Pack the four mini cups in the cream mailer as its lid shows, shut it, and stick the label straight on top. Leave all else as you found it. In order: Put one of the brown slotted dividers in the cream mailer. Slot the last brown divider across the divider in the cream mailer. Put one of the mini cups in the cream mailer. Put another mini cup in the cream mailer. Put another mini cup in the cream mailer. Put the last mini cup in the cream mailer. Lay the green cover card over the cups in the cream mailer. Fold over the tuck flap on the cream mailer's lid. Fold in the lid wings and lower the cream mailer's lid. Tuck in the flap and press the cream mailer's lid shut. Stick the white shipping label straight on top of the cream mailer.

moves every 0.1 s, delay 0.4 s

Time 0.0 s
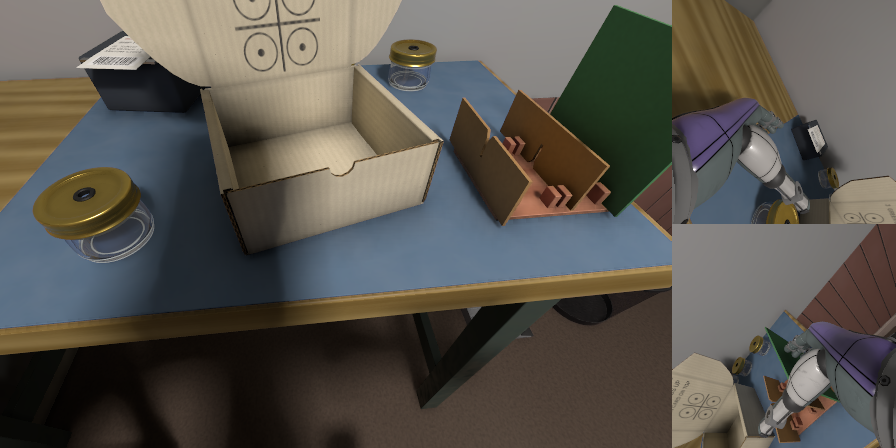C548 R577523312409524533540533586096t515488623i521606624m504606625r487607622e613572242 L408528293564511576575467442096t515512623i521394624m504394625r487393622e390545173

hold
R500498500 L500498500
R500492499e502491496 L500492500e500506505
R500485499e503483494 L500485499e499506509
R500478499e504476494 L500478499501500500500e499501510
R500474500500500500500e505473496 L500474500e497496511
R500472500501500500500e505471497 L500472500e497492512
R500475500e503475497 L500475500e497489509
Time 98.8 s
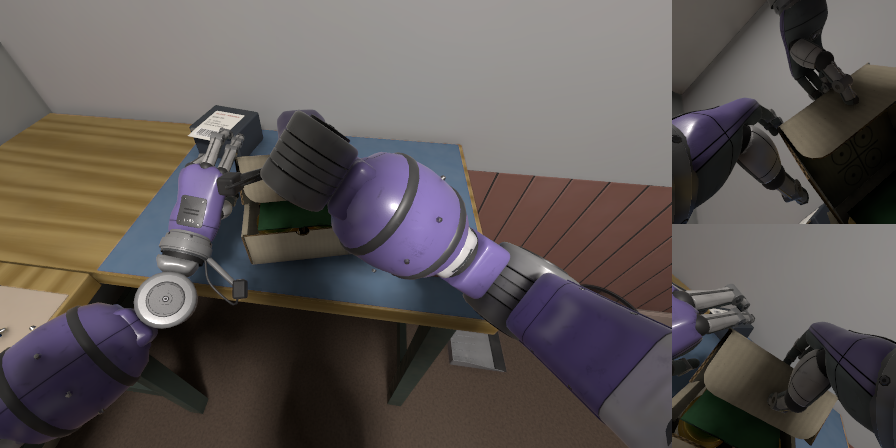C548 R485576349495590543489457590027t515518625i515576625m507543574r490540566e555581295 L455577349506528596483595473084t516504625i524405626m506404625r490460566e398584240

R501517492511500501500t500501499i500499500 L474514515495499498500t500491500i500512500m500512500
R501517493510500502500 L479517521495499498500t500491500i500512500m500512500
R501516494510500502500i500498500m500501500 L483519524495499498500t500491500i500506500m500505500
R501515495509500501500t500502500 L485520526494499497500t500490500i500504500m500505500
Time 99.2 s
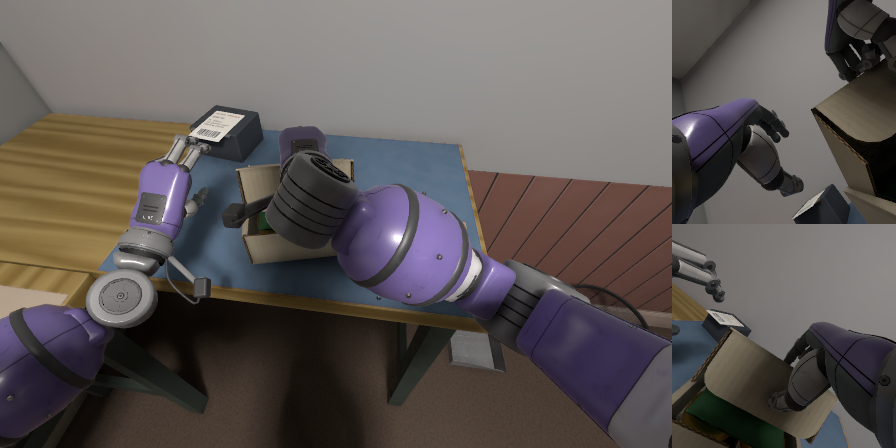C548 R485580347494586551490449585027t515517625i515576625m507543574r490540566e557585291 L443579350506534594486593467058t515491625i524419626m506418626r490460566e393580237

R500514496508500501500e509505491 L486521527494499497500t500498499i500503499m500503499
R500511497506500501500t500506499i500494499m500500499r500500499 L486521527495499497500t500494498i499505499m500506498r500500498
R500510498505499500500t501507499i501492499m500500497r500500497 L486522527495499498500t500499500i499500500m500501500r500499500e509502520
R500507499504500500500t501507499 L486520526495499498500t500494499i500501500m500501500r500500499
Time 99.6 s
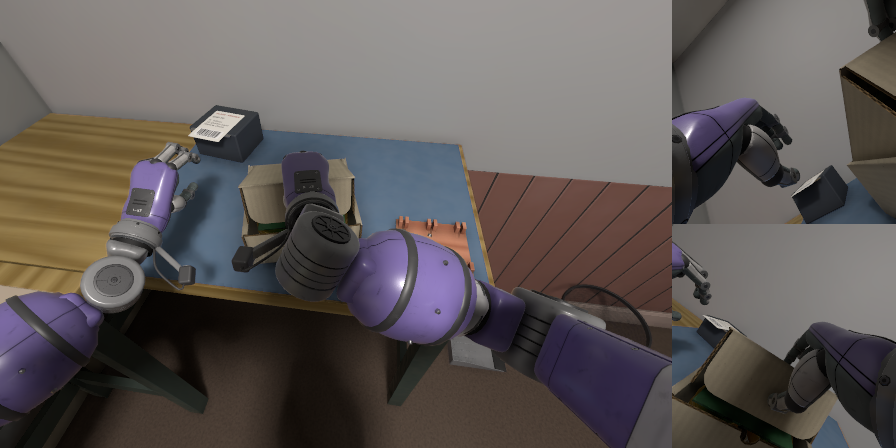C548 R486586344492577564491436576028t515517624i515576625m506544574r490540566e563590284 L435587359506541591490591459032t515478625i524432626m506430626r490460566e395580240

R500505499m500500497r500500497 L486519524495499498500t501490498i500503499m500503499r500500498
R500503499501500500500t500504500i500496500m500500497r500500497 L491512515497499498500t500501500i501499500m500499500r500500501
Rt500502500i500497500m500500497 Lt500503501m500498501
Rt500501500i500498500r500501498 L499501501i500497501
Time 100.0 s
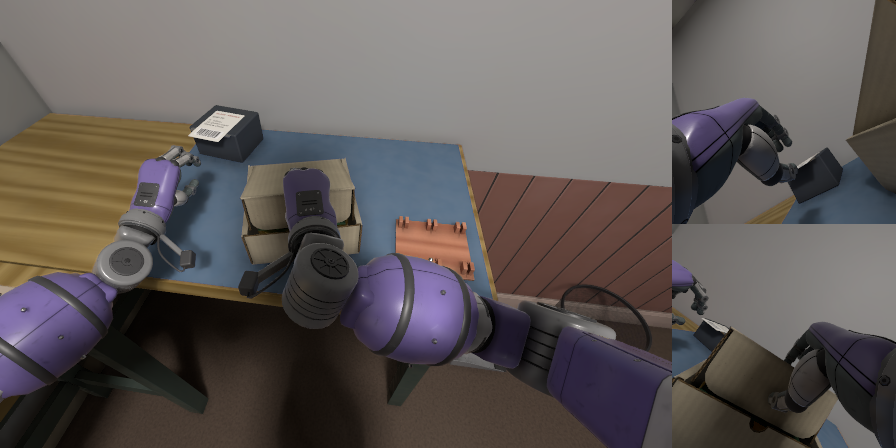C548 R486589343491572569491431571025t515519624i515575625m506544572r490540564e565591282 L430595369507547588493588454025t515475624i523434625m506434625r490460565e398581246

Rt499500500m500500501r500501500
Ri500498500r500500501
Ri500499500m500500503r500500502
R500500501494500500500t501500500r500500502
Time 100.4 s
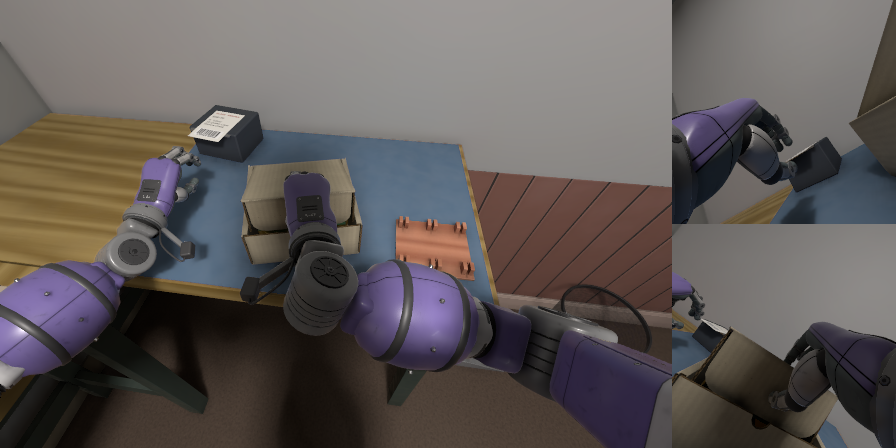C548 R486590343491571570491429570025t515520624i515575625m506544568r490540561e565592281 L427599374507550586496587450024t515473624i524433625m506433625r490460566e400581251

R500499501487499499500m500500502r500500502
R500497501482499498500t500500501
R500497500481499497500t499501500m500500501
R500501499482500497500t500504500i501497500
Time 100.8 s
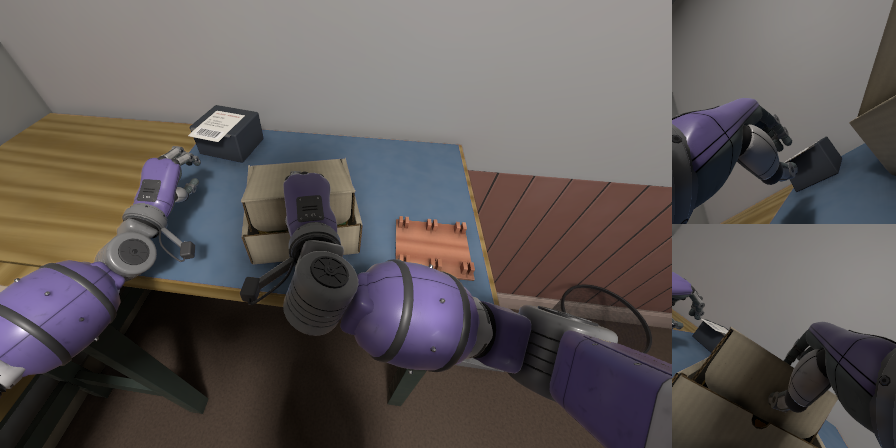C548 R486590343491573568491431572026t515518624i515576626m506544570r490541562e565592281 L427599374507550586496587450025t515473624i523433625m506433625r490460566e400581251

R500505498483500497500t500502499e490494510
R500509497486500498500t500499500i500499500m500500502r500499502e494496507
R500512497489500499500t500499500m500500503
R500514497491500499500t500499500m500500502r500500502
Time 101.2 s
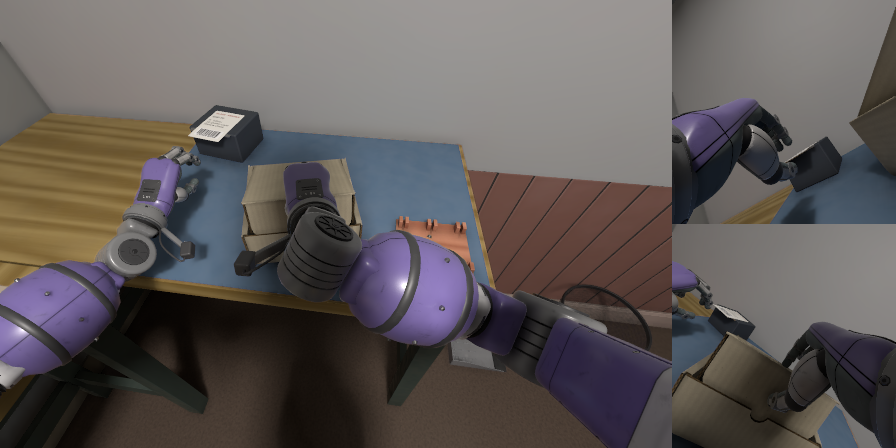C548 R486590342493587548489452587027t515519625i515576626m506544572r490541564e561590285 L427599374507550586496587450025t515473624i523433625m506433625r490460566e400581251

R500515497493500499500
R500516498495500499500
R500515499i500497499
R500512499498500500500
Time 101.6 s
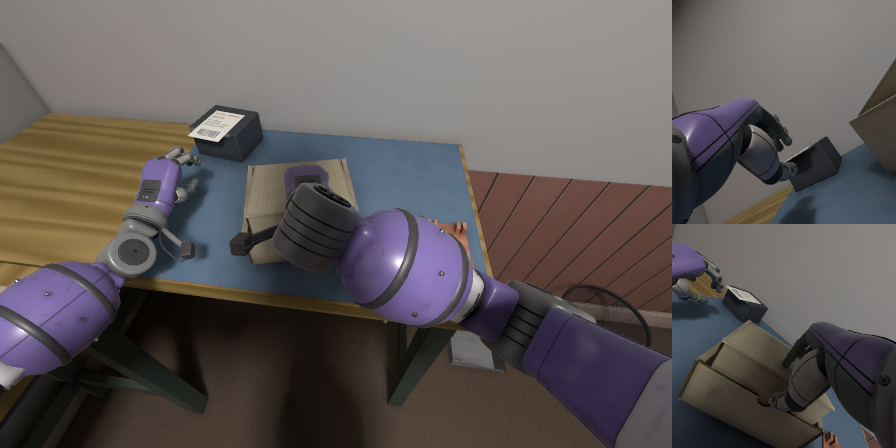C548 R486594340495594533488467594027t515518624i515577626m506544574r490540566e559589286 L427599374507550586496587450025t515473624i523433625m506433625r490460566e400581251

R500510499
R500506500500500500500i500497500
hold
Ri501496500
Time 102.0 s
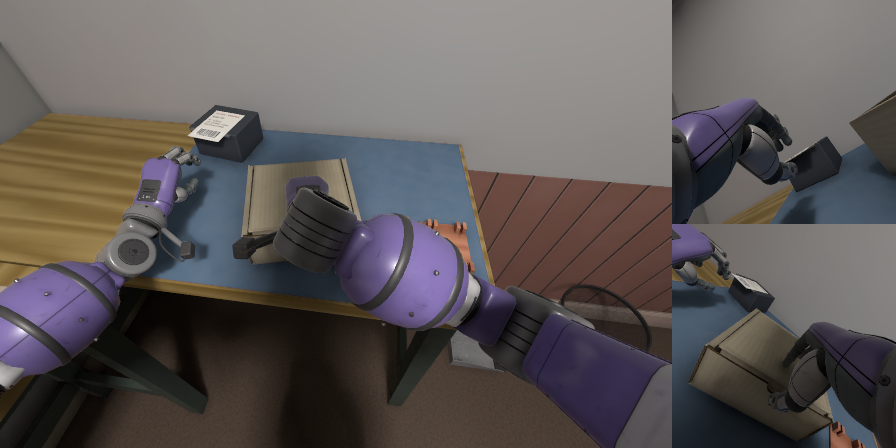C548 R486600339496596528488472595027t515518624i515577625m506544574r490540566e559590285 L427599374507550586496587450025t515473624i523433625m506433625r490460566e400581251

hold
R500500500500499500500
R500493500498494498500
R500484501497487497500t500501500
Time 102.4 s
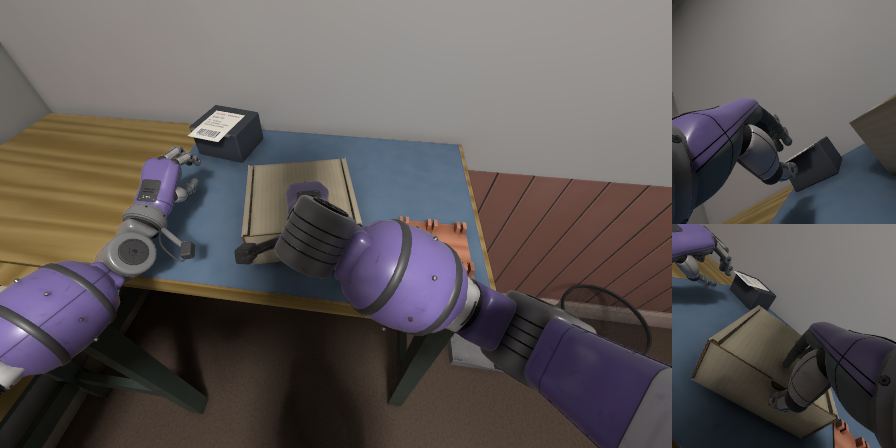C548 R486601339496596528488472595027t515518624i515576625m506544574r490540566e559591284 L427599374507550586496587450025t515473624i523433625m506433625r490460566e400581251

R503478503496483496500t500505500i500496500
R507478505495482496500i499496500
R516482512495482496500t500504500e525478514
R525486519496482496500t500504500i500496500
R533489523496482496500t500500499i501500500
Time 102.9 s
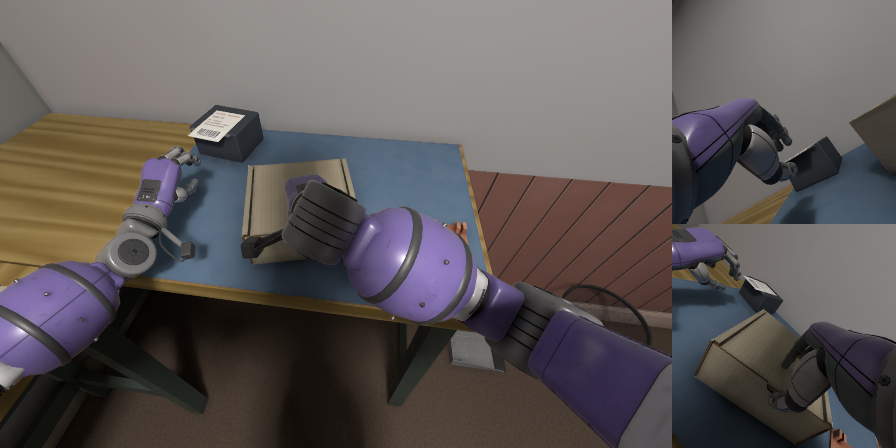C548 R487596339496597524473476593023t515520624i516572625m506544574r490540566e562587287 L427599374507550586496587451025t515473624i523433625m506433625r490460566e400581251

R535490524495482496500t501506499i501494499m500500499r500500499
R537490525495482496500t500502500i500498500m500500501r499500500
R534490525496483496500t500506499i500494499m500500499r500500499
R534490525496483496500t499498501i499502501m500500501r500500501
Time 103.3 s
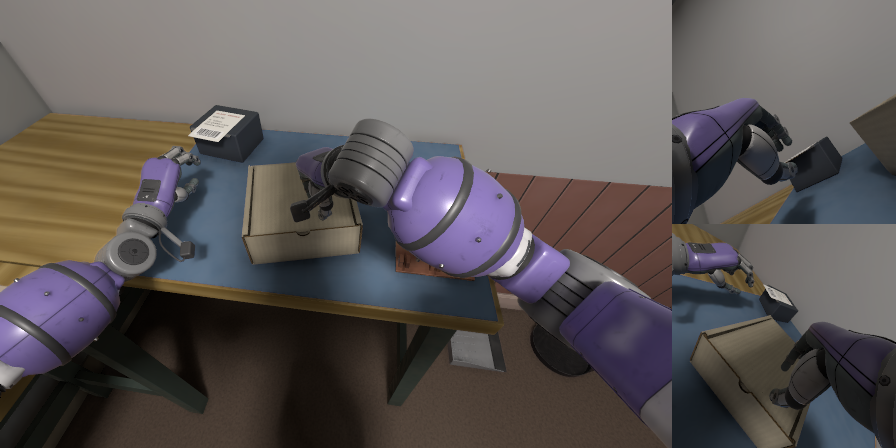C548 R495590345497598517449484584017t515524624i516569625m506544574r490540566e574578292 L427599374507550586496587450025t515473624i523433625m506433625r490460566e400581251

R535490525495482496500t500502500i500498500m501500500r501500500
R536490524495482496500t501509498i501491498m500500498r500500498
R535490524496482496500t500499500i499500500m500500501r500499500
R523493516497488498500i499504501m500500501r500500501
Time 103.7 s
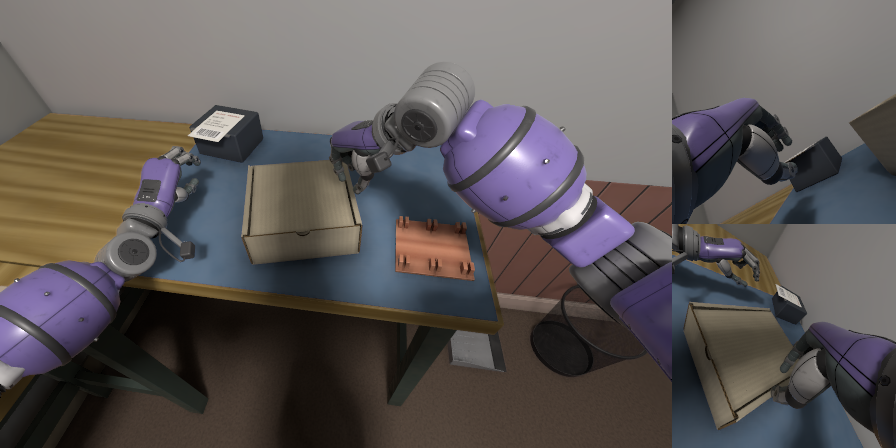C548 R508587354499599511431491572011t515529623i516565625m506543574r490540566e582571293 L427599374507550586496587450025t515473624i523433625m506433625r490460566e400581251

R510497507499494499500
hold
hold
hold
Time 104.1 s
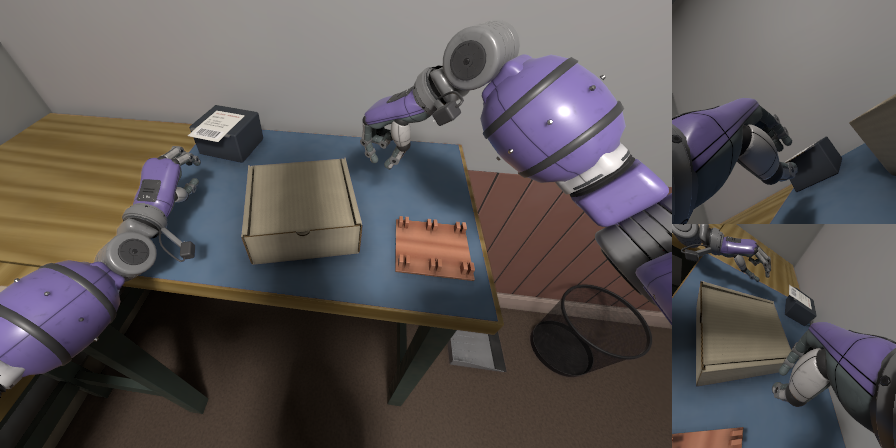C548 R523583364502600505415499553008t515531623i516563625m506543574r490540565e586562296 L427599374507550586496587450025t515473624i523433625m506433625r490460566e400581251

B501502498
B502507495
B503513491
B504519487
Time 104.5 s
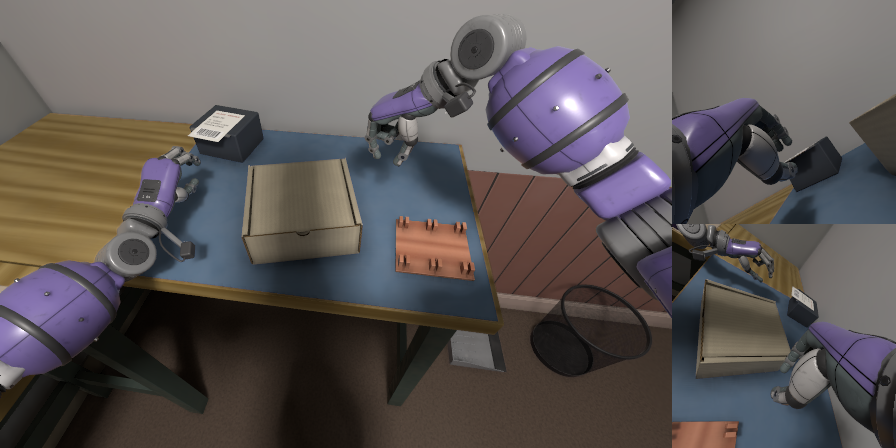C548 R524582365502600505414500550013t515527624i515566625m507543574r490540566e586560297 L427599374507550586496587450025t515473624i523433625m506433625r490460566e400581251

B506524483
B508528480
B509532478
B509535475
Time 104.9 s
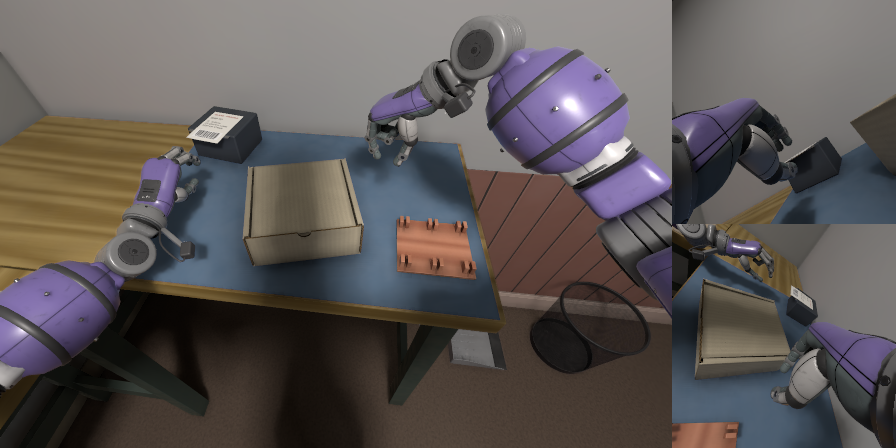C548 R524582365502600505414500550013t515527624i515566625m507543574r490540566e585561297 L426599374507550586496587450025t515473624i523433625m506433625r490460566e400581251

B510537473
B510538473
B510538473
B510537474
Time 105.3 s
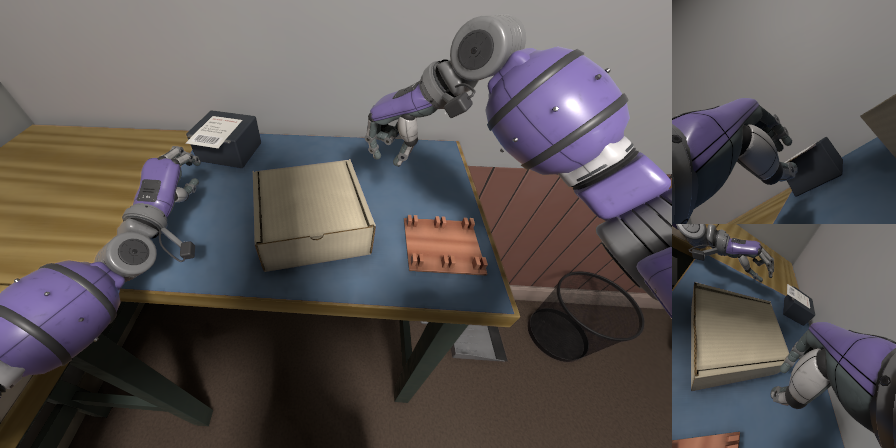C548 R524582364502600505414500550013t515527624i515566625m507543574r490540566e586561297 L426599374507550586496587450025t515473624i523433625m506433625r490460566e400581251

B509534475
B509532477
B507528480
B506524483
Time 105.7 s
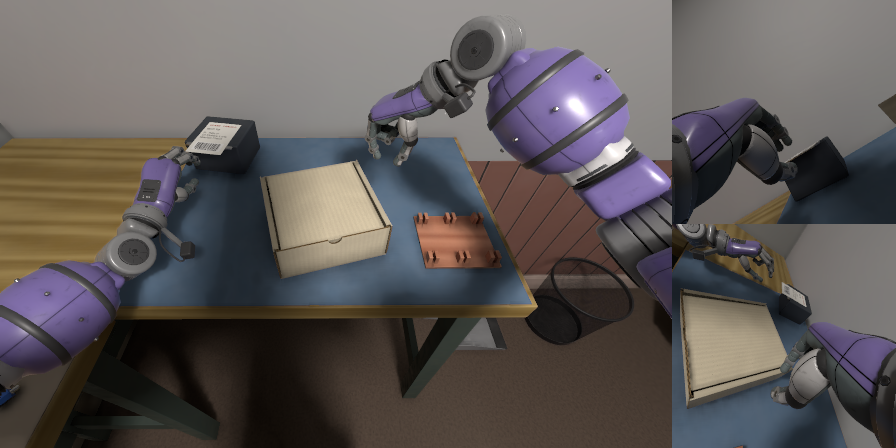C548 R524582365502600505414500550013t515527624i515566625m507543574r490540566e586561297 L427599374507550586496587450025t515473624i523433625m506433625r490460566e400581251

B505519486
B504514490
B502507494
hold
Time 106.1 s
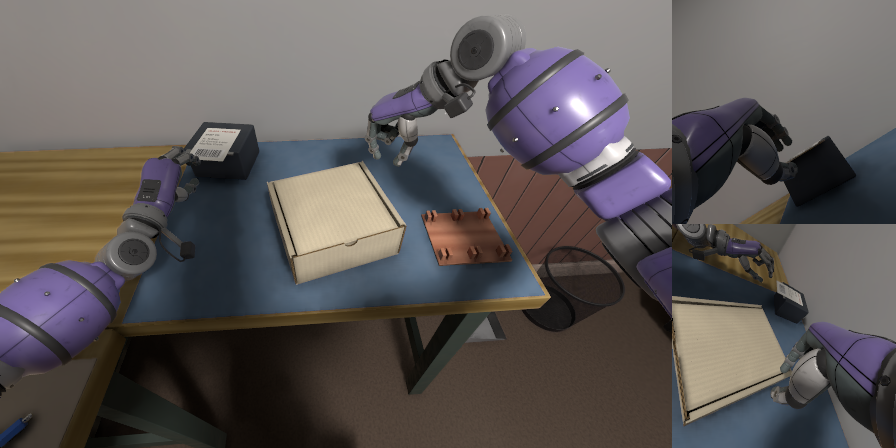C548 R524582364502600505414500550013t515527624i515566625m507543574r490540566e586561297 L427599374507550586496587450025t515473624i523433625m506433625r490460566e401581251

hold
hold
L500500500
hold
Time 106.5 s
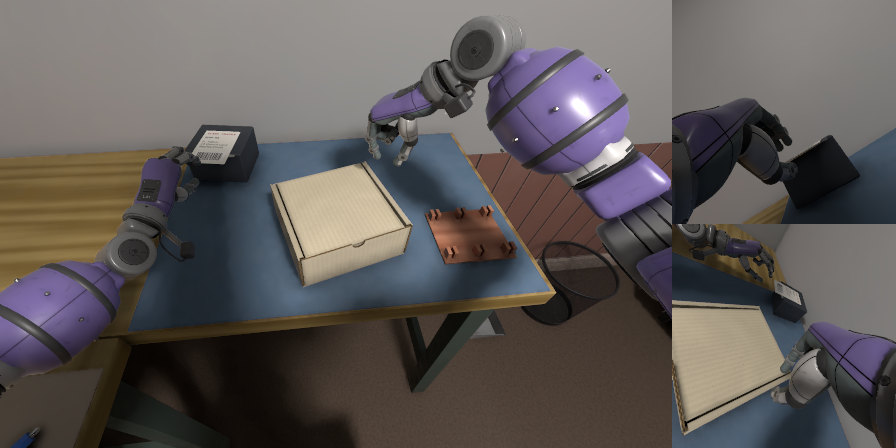C548 R524582364503600505414500550013t515527624i515566625m507543574r490540566e586560297 L427599374507550586496587450025t515473624i523433625m506433625r490460566e401581251

hold
hold
L501501507
L502502515
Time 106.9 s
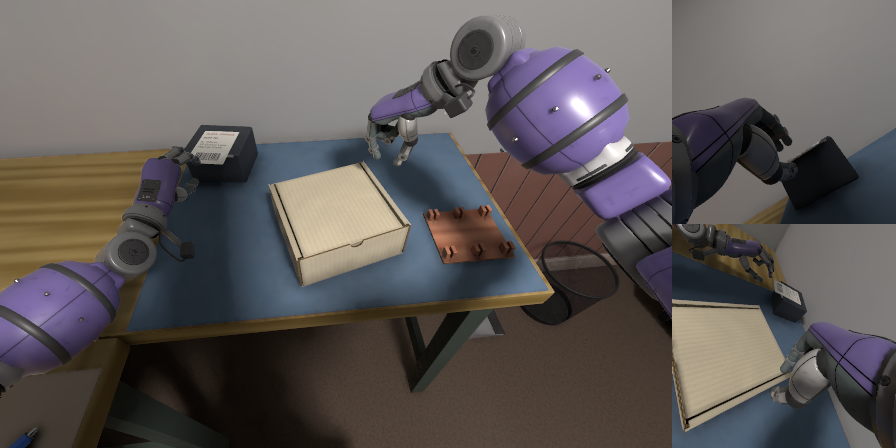C548 R524582365502600505414500550013t515527624i515566625m507543574r490540566e586561297 L427599374507550586496587450025t515473624i523433625m506433625r490460566e400581251

L503502519500499500500
L502503518
L502503517
L502502517
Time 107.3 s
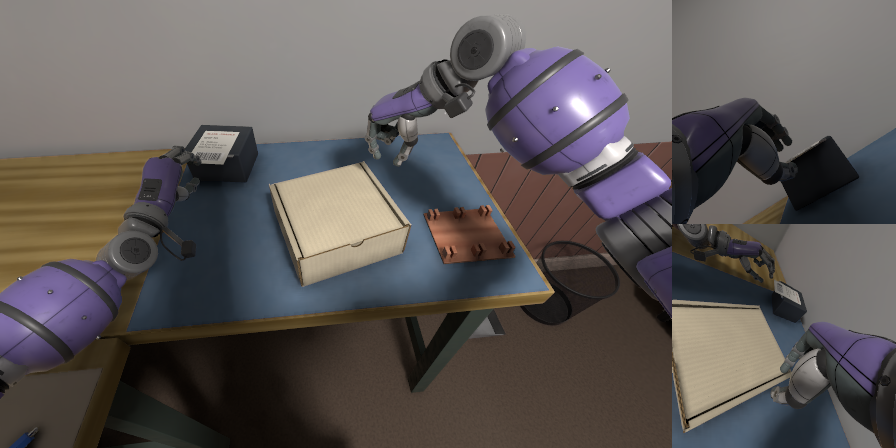C548 R524582365502600505414500550013t515527624i515566625m507543574r490540566e586561297 L427600377507550587496587451025t515473624i523433625m506433625r490460566e402581254

L502501516
L501501514t500498500i500503500m500503500
L500500508t500496500i500505500m500505500
L500499502t500496500i500505500m500505500
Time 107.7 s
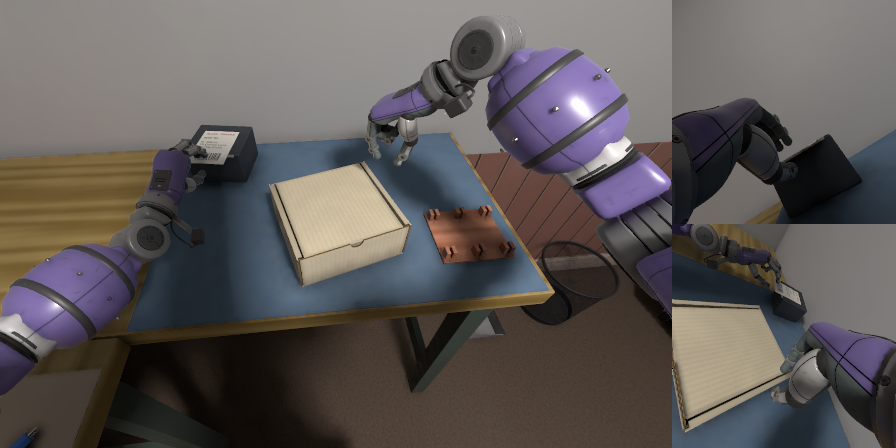C548 R524582365502600505414500550013t515527624i515566625m507543574r490540566e586561297 L428600383507550587496587451025t515473624i523433625m506433625r490460566e405581259

Lt500496500i500505500m500505500
L499498499t500497500i500505500m500505500
L500498499t500497500i500505500m500505500
Lt499497500i500506500m500505500
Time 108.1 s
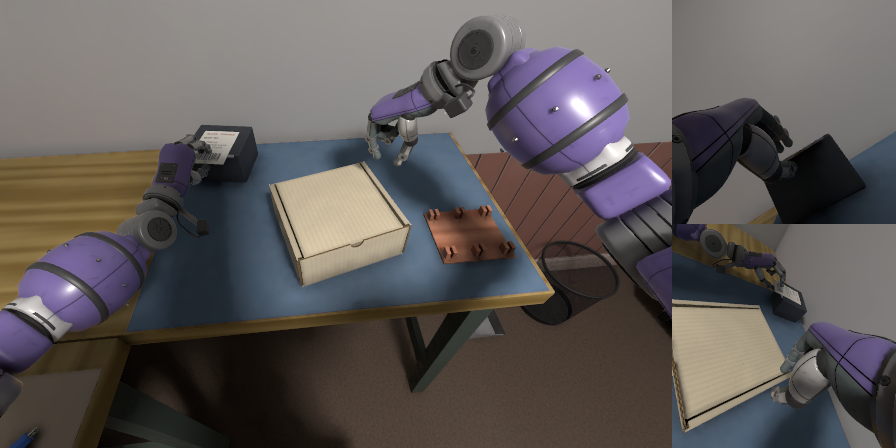C548 R524582364502600505414500550013t515527624i515566625m507543574r490540566e586561297 L428601388506550587496587450017t515470624i523437625m506438625r490460566e408579265

L500499499t499496500i500506500m500505500
L500499499t500496500i500506500m500505500
Lt500496501m500504500
Lt500496500
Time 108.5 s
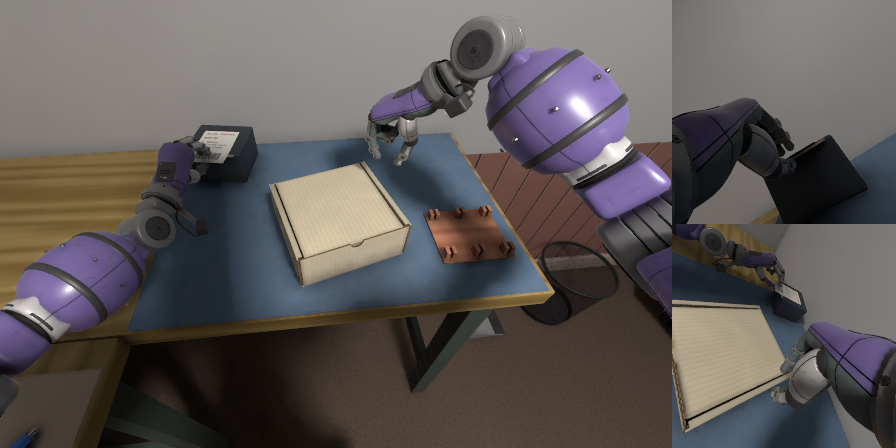C548 R524582365502600505414500550013t515527624i515566625m507543574r490540566e586561297 L428600387506550587496587450007t515466624i524444626m506444625r490460566e408579264

Lt500496499i499504499m500502499
L500500501t501489495i498508497m499506496r500500498
Lt502481492i497511495m499510494r500500497
Lt503478491i497512495m499510494r500500497
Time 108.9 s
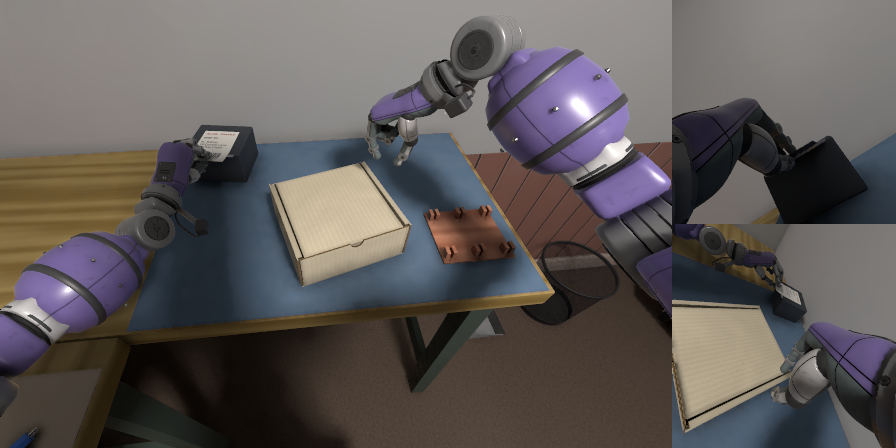C548 R524582365502600505414500550013t515527624i515566625m507543574r490540566e586561297 L428600387506550587496587450000t515463625i524448626m507448626r490460566e407579264

L500498501t503480492m499509495r500500497
L501493503r500500497
L501488505m498509495r500500497
L501486506r500500497
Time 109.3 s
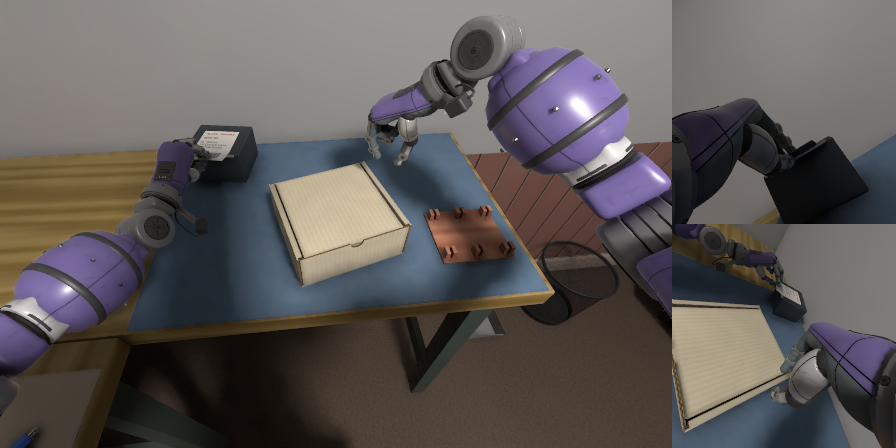C548 R524582365502600505414500550013t515527624i515566625m507543574r490540566e586561297 L428599387506549587496587451000t515462624i524450626m507449625r490459564e407579264

L501484506r500499497
L500482507
L500481508
L500481509r500499498
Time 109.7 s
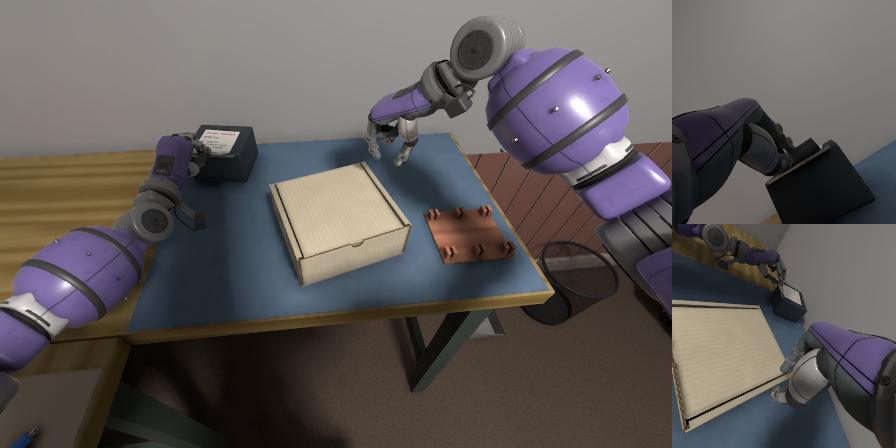C548 R524582364502600505414500550013t515527624i515566625m507543574r490540566e586561297 L428596389506550586496587450000t515461623i525451625m507450625r490459560e408579265

L501480509
L501480509
L500480507
L500478505
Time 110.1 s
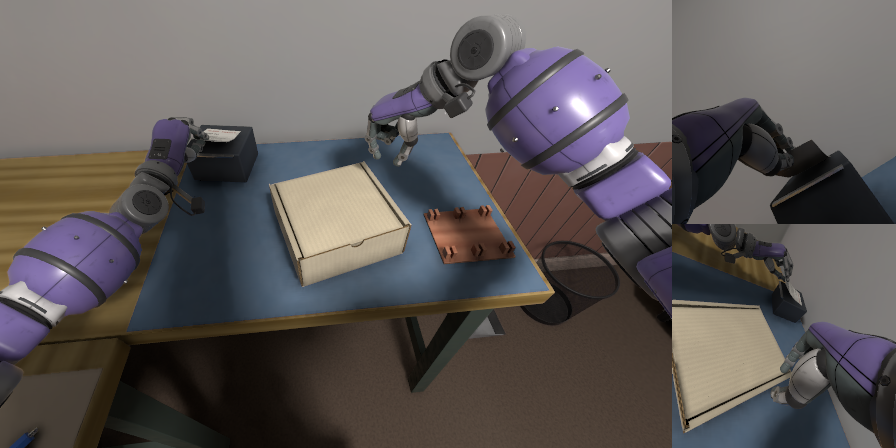C548 R524582365502600505414500550013t515527624i515566625m507543574r490540566e586561297 L429588392507550587496587450000t515461623i525451625m506450625r490458557e408578267

L500478502
L500477501
L500482500
hold
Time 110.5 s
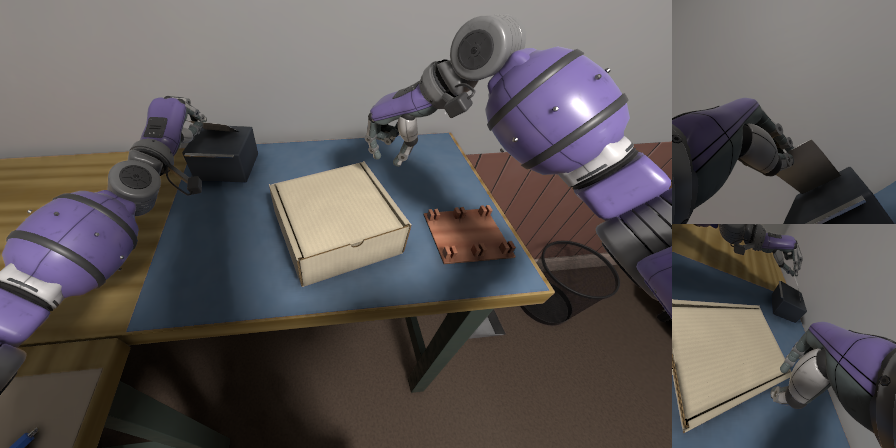C548 R524582365502600505414500550013t515527624i515566625m507543574r490540566e586561297 L429580395506550586496587450000t515461623i525451625m506450625r490458556e408575269

hold
L499500500
hold
hold
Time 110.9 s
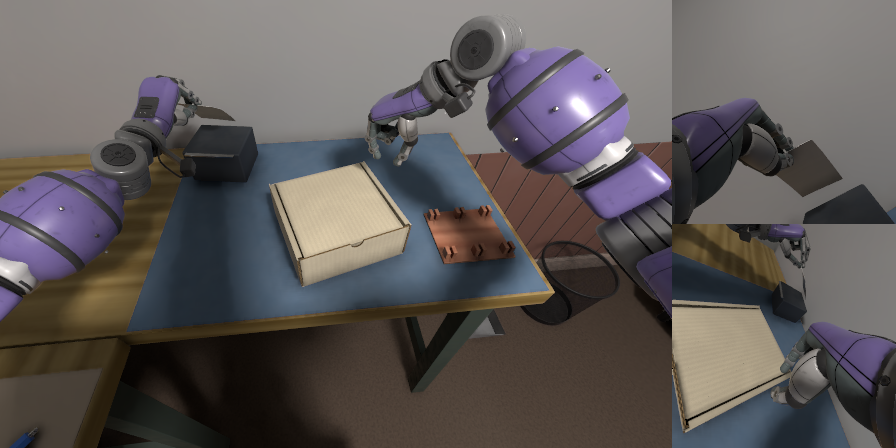C548 R524582365502600505414500550013t515527624i515566625m507543574r490540566e586561297 L429573395506550586496587450000t515461623i525451625m506450625r490458556e404569270

L516499491500497500500
L533499482500494500500
L542501476499493500500
L541502476499493500500e504505500
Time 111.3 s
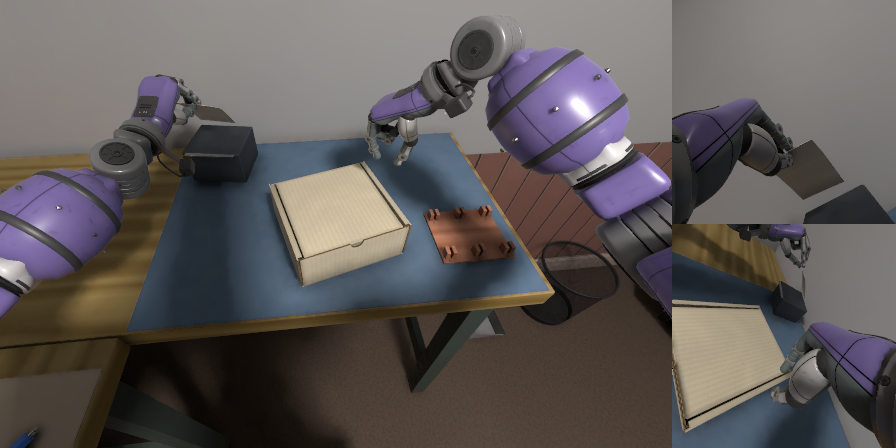C548 R524582365502600505414500550013t515527624i515566625m507543574r490540566e586561297 L429573395506550586496587450000t515461623i525451625m506450625r490458556e404569270

L541501476500493500500e509508502
L540500477500493500500e514511504
L542501476500493500500e518515506
L541500477500493500500e522516507
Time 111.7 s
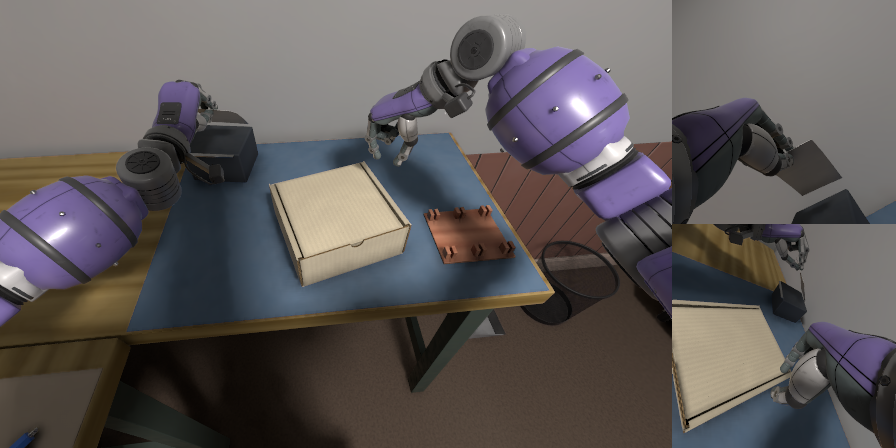C548 R524582365502600505414500550013t515527624i515566625m507543574r490540566e586561297 L443573387499550586501586450000t515461623i525451625m506450625r490458556e403569269

L540501477500493500500e525516508
L541498477500493500500e529515508
L540501477500493500500e533516508
L540500477500493500500e535515508
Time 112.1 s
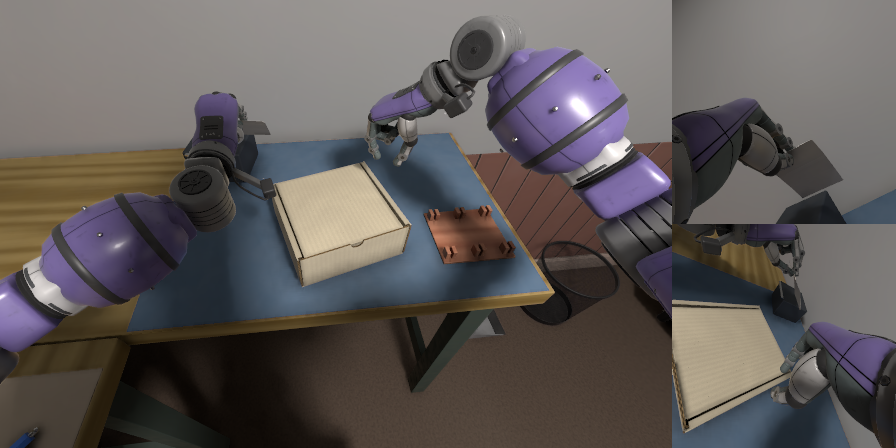C548 R524583364502600504414500550013t515527624i515566625m507543574r490540566e586561297 L459573377490550586506586450000t515461623i525451625m506450625r490458556e410574271

L541500477500493500500e538514508
R500500500500499500500 L540500477500493500500e540512507
R497501503500495498500 L541500477500493500500e543511506
R495503505500490496500 L540501477500493500500e544509504
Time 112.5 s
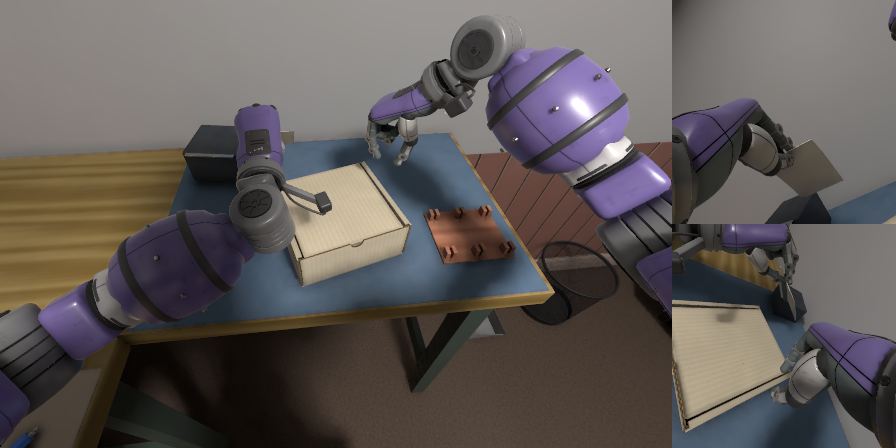C548 R524582365502600505414500550013t515527624i515566625m507543574r490540566e586560297 L475573367482550585511587451000t515461623i525451625m506450625r490458556e423581275

R493504507500487495500 L538502479500493500500e543507503
R493503507500487495500 L533503482500493501500
R494504507499487495500 L523509487
R494503507500487495500 L512514493500498500500
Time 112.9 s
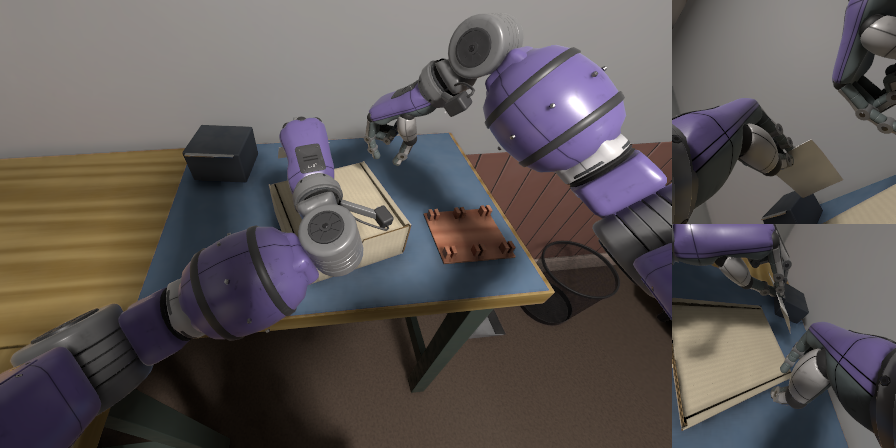C548 R523583366505600505410502544013t515527624i515566625m507543574r490540566e583560299 L492573358473550582516586452000t515461623i525451625m506450625r490458556e439586277

R493503506500487495500 L504517496
R492503506500487495500 L502517496
R494503507500488495500 L502516495
R494504507500488494500 L502515493
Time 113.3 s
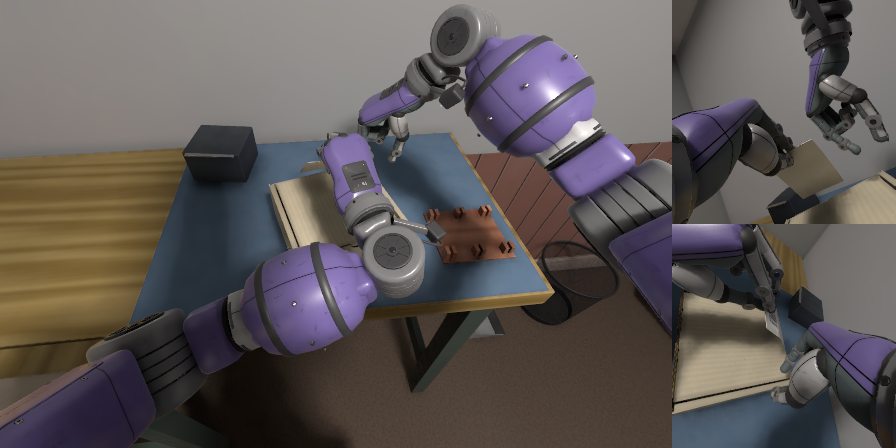C548 R521584368510599505405508529013t515527624i515566625m507543574r490540566e578557303 L501575352468550580518587453000t515461623i525451625m506450625r490458556e450587277

R494503507500487494500 L503514492t503481492i496511495m499508496r500499500
R493503506500487495500 L502514492
R494504506499487495500 L503514493
R494504506500488495500 L503515494e500503497
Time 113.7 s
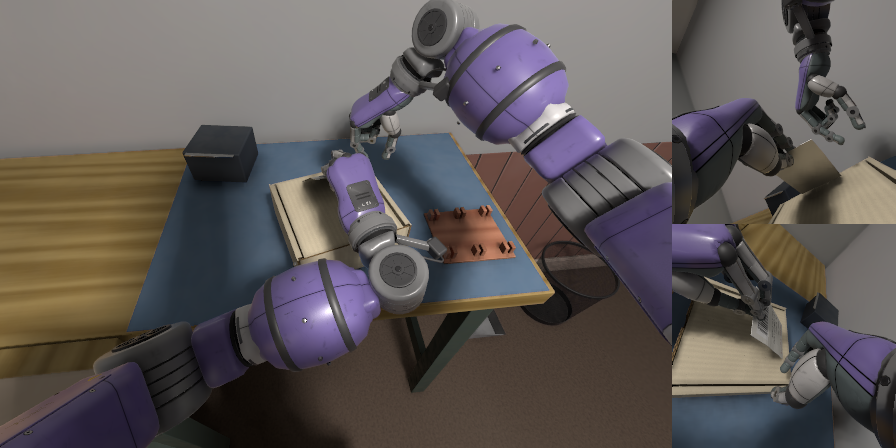C548 R518586371517598508402516509013t515527624i515566625m507543574r490540566e569553307 L502583350468550580519587454000t515461623i525451625m506450625r490458556e452590273

R496502504500492497500 L503515494
L502514494
L502508496
hold
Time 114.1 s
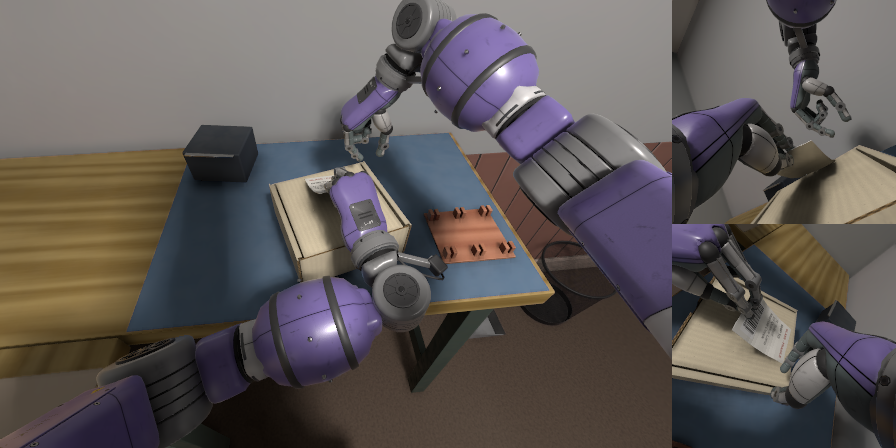C548 R516587374522597511403523491013t515527624i515566625m507543574r490540566e561548311 L504588347468550580519587454000t515460623i525452625m507449625r490457556e452592271

hold
hold
L500500501500499500500t504481492m499510494
L501500501500497500500
